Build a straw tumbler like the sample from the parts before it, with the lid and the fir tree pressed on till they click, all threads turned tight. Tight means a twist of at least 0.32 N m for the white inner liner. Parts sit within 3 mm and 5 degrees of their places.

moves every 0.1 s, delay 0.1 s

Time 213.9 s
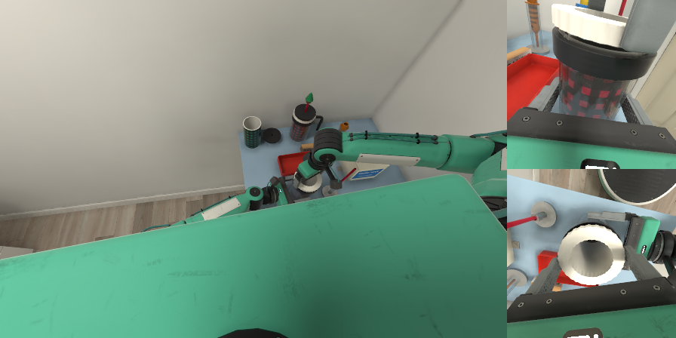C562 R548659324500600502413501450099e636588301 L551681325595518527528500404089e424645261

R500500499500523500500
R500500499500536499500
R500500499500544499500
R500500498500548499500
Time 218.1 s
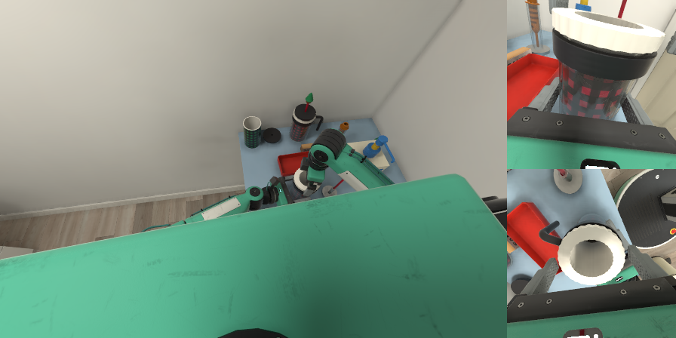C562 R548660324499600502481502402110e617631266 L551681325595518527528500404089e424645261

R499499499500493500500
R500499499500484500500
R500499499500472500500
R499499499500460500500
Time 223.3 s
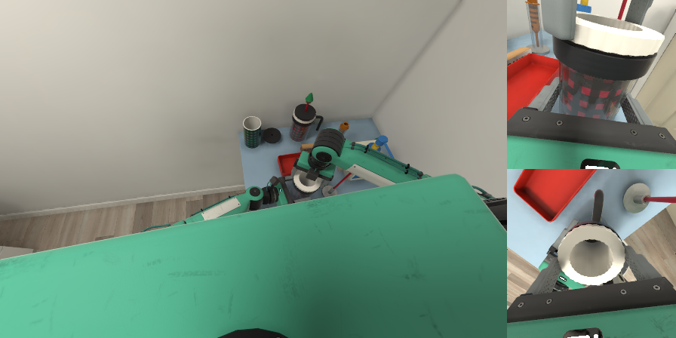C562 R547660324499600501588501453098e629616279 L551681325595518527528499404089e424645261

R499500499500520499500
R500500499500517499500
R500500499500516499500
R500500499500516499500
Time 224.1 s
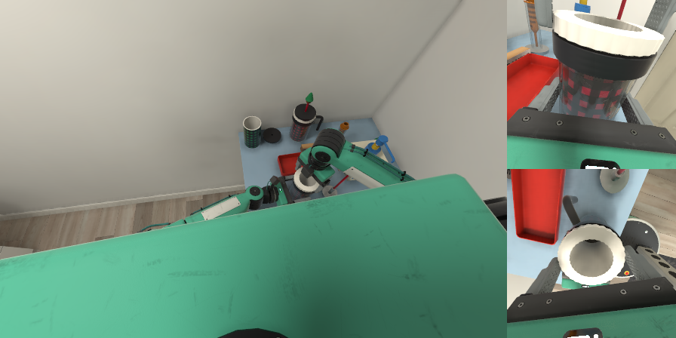C562 R547660324499600501551501414098e625623274 L551681325595518526526499404089e424645262

hold
hold
R500499499500502499510
R500499499500502499506
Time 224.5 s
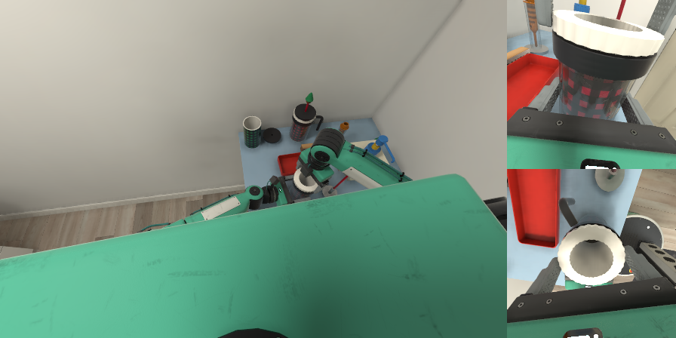C562 R548660324500600501548501412098e624623274 L551681325595518526526499403089e424645262

R499498499
R499496499
R498488499500499500500e504492510
R497480502500497500500e508484520
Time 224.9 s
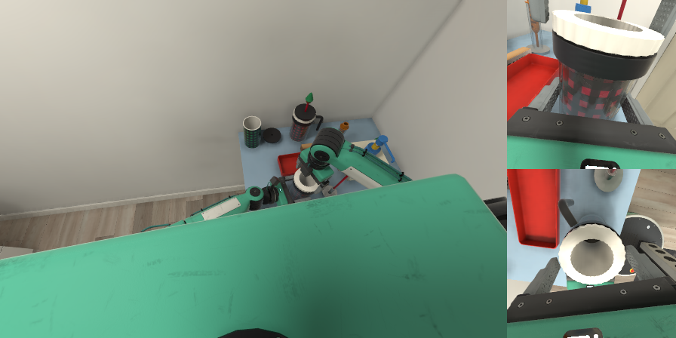C562 R548659324500600501547501412104e624623274 L551681325595518527528500404089e424645261

R491476511500490501500e505479535
R483477522500482501500e498478546
R477479534501473501500e489480550
R474482542501467502500e481487547
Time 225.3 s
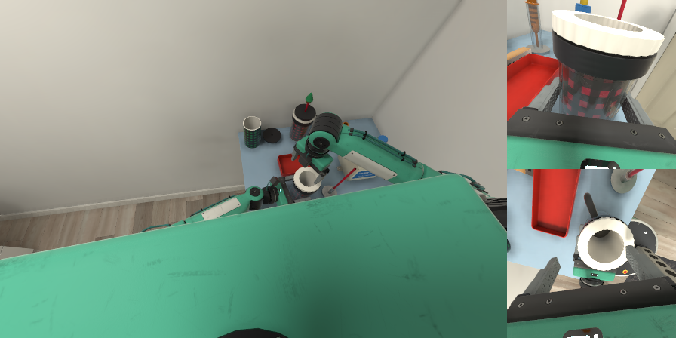C562 R543650331499600501563502423104e625616287 L551681325595518527528500404089e424645261

R474487543502465502500e477493539
R476491542502464502500e478493534
R479494541503464501500
R481497542503464501500
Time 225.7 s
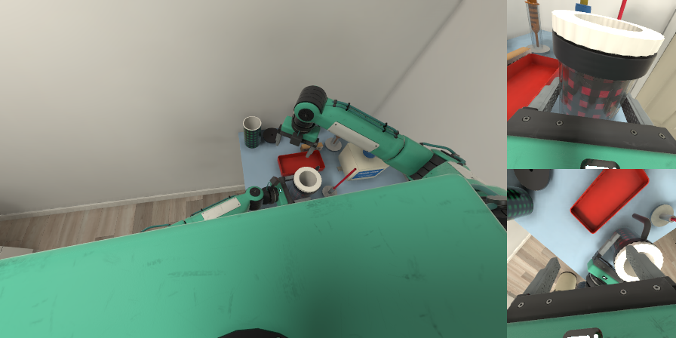C562 R532645351496600503596505471104e615610308 L551681325595518527528500404089e424645261

R483499542503464501500
R485502542504464501500
R488505542504464501500
R490508544504464501500
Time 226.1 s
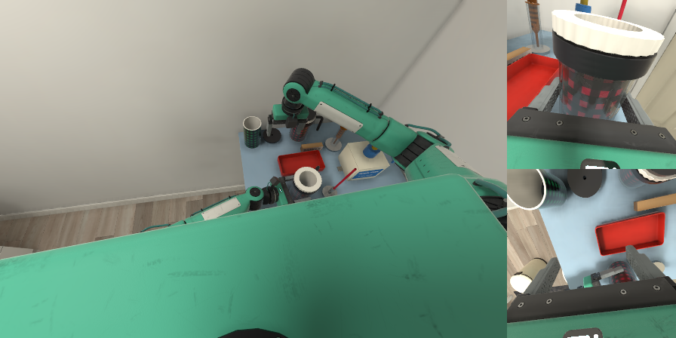C562 R526646370493600504597506524104e607606318 L551681324595518527528500404089e424645261

R493513546505463501500
R496518545505464500500
R500524543505466500500e481499511
R504528539505469500500
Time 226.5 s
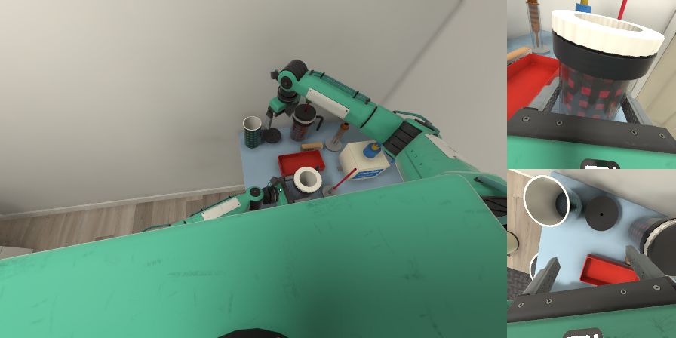C562 R524652388490599506576504565104e602603323 L551681324595518527528500404089e424645261

R505526526504477500500
R503520513503486500500
R501511504502493500500
hold
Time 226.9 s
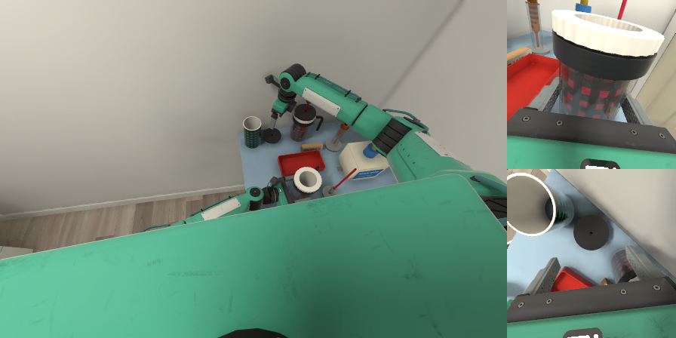C562 R526663398488599507553500585104e596604326 L551681324595518527528500404089e424645260

hold
hold
R499507499
R497516499
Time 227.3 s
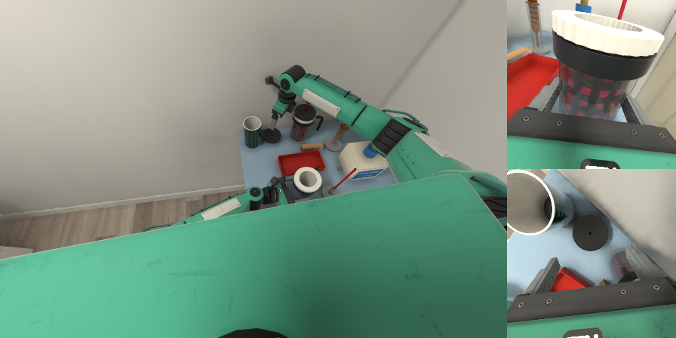C562 R526663398488599507553500585104e596604326 L551681324595518527528500404089e424645260

R496526499
R495532500
R495536501
R494537501
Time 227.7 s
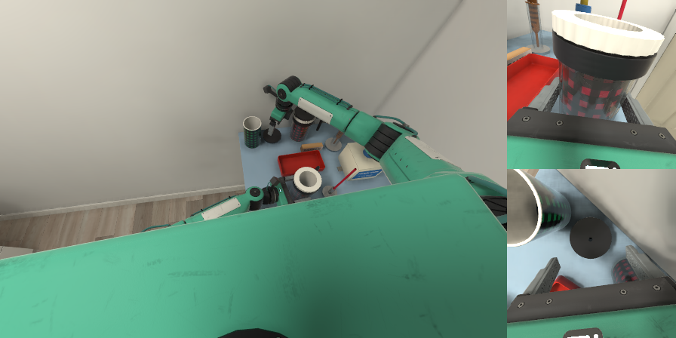C562 R524678399488599507553500585104e591609325 L551681324595518527528500404089e424645260

R495535501
R495531500
R496524500
R497517500
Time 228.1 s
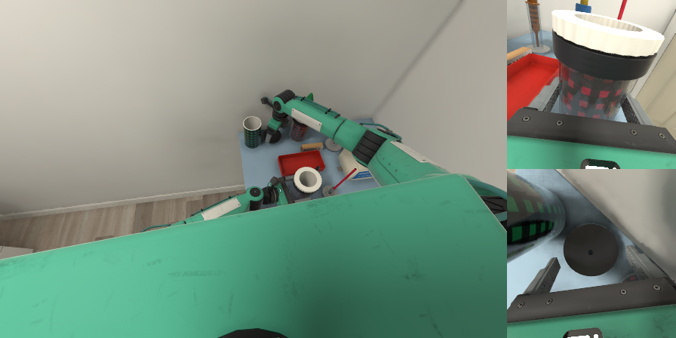C562 R522690399488599507553500585104e585613324 L551681324595518527528500404089e424645260

R499508500
hold
R500498499
hold
hold
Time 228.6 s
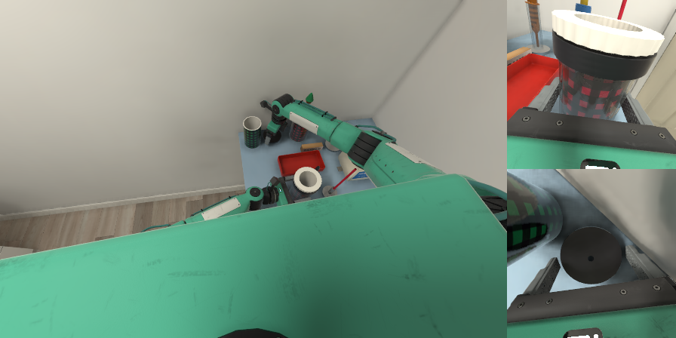C562 R522694400488599507553500585104e583614323 L551681324595518527528500404089e424645260

hold
hold
R500498500
hold
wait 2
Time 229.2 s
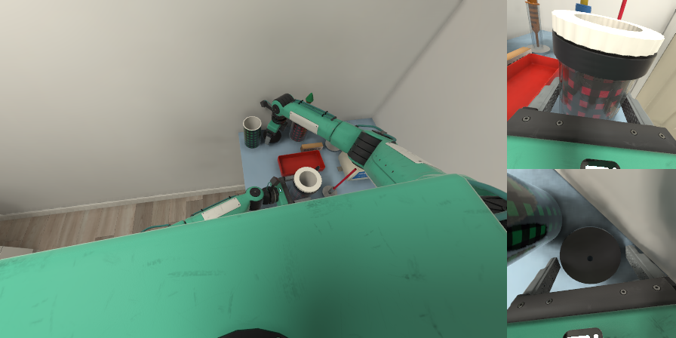C562 R522694400488599507553500585104e583614324 L551681324595518527528500404089e424645260

R499499498500500500460
R499499498500500500460
R499499499500500500460
R500498499500500500490
R500498499500500500490
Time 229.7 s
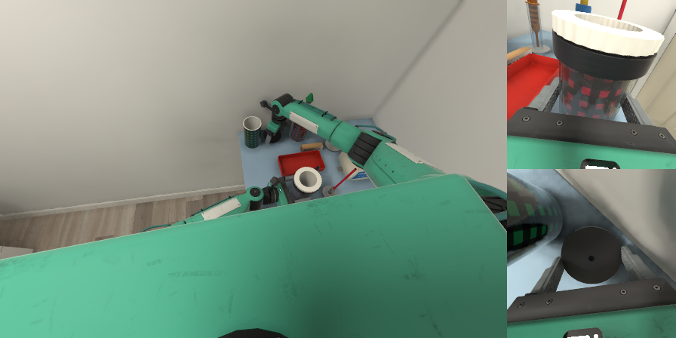C562 R522694400488599507553500585088e582614324 L551681324595518527528500404089e424645260

R499499499500500500490
R499499499
hold
hold
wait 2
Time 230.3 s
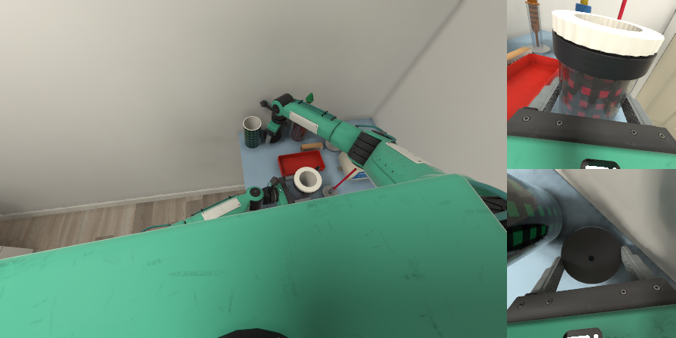C562 R522694400488599507553500585088e582614324 L551681324595518527528500404089e424645260

R500489497
R501477494
R502462491e520488502
R502452487e524485503
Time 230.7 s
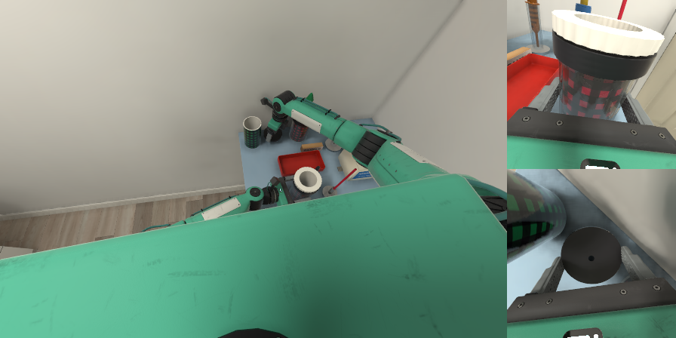C562 R523688398488599507553500585088e585613323 L551681324595518527527500404089e424645260

R502447483500500500500
R502448478
R503451473500500501500
R504455467501500502500
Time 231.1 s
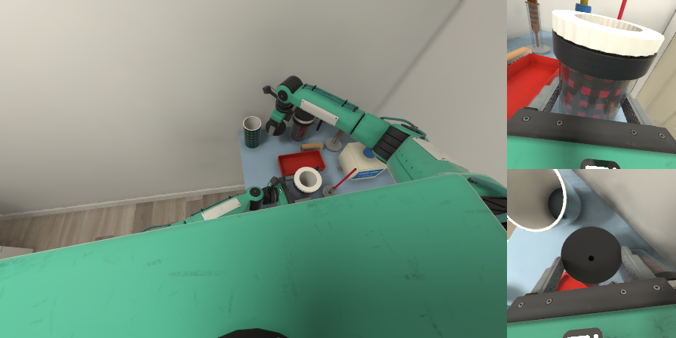C562 R524664389488599508553499585088e600606322 L551681324595518527528500404089e424645260

R506461459501500502500
R509468453500500502500
R511476450500500502500
R513481449501500502500
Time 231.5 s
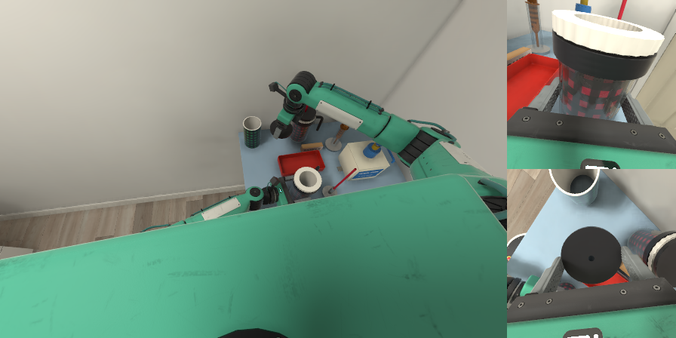C562 R527651374485598510553499585088e610604317 L551681324595518527528500404089e424645260

R515487447501500502500e535489475
R517490447501500502500
R519493446501500502500
R521496447501500502500
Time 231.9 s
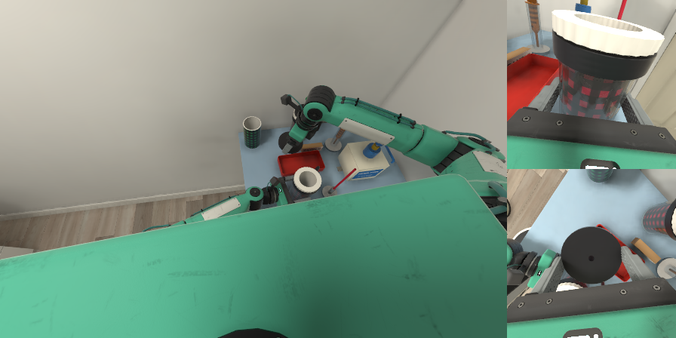C562 R534646352482598512553499585088e625599306 L551681324595518527528500404089e424645260

R523498448500500502500
R523499449500500502500
R521502455501500502500
R518506463
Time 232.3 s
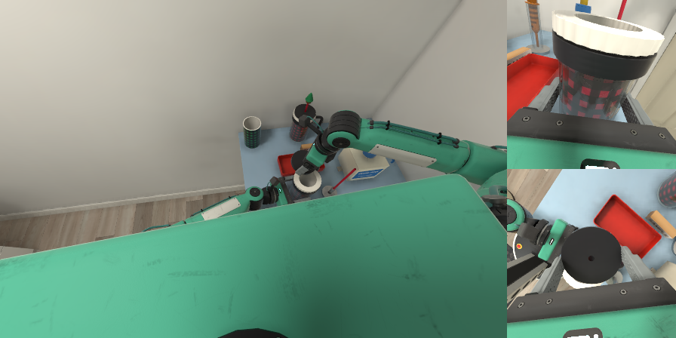C562 R544646331479597514553499585088e640591292 L551681325595518527528500404089e424645261

R511509477
R504510489
R500507497
hold
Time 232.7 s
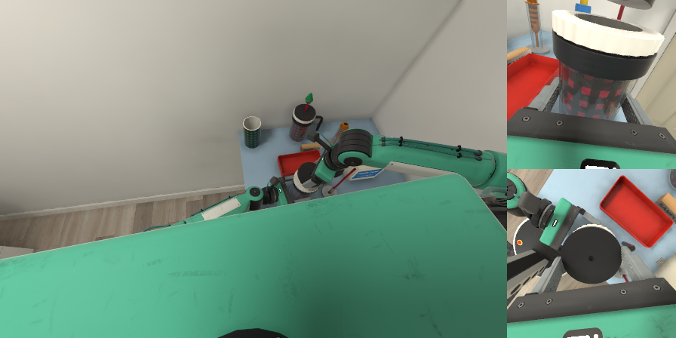C562 R548650323479597514553500585088e646585284 L551681325595518527528500404089e424645261

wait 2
R499500498
R499503499
R498504499500499501500
R498505499
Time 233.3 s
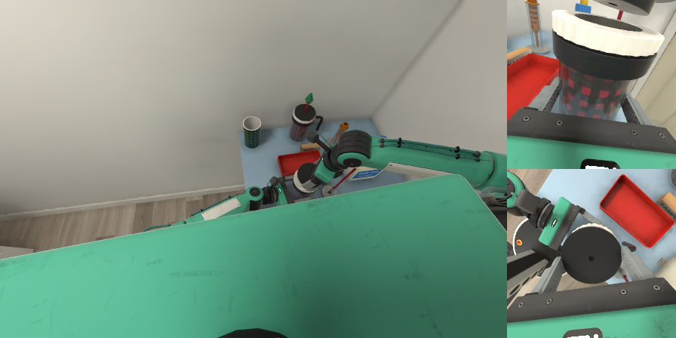C562 R548651323479597514553500585088e646585284 L551681325595518527528500404089e424645261

R499504499
R499504499
R500502498
R502501497
